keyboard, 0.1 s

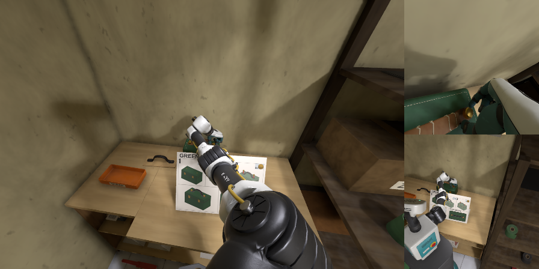R 74 623 731, 0 100 -1, 83 1 56, 15, tips 15 26 124, 15 68 125, 7 44 74, -9 40 65, -21 39 60. Base. Head -54 37. Camera 1568, 0 60 80, 100 0 0

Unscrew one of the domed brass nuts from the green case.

> x2 thumb 0 3 0 index 0 -2 0
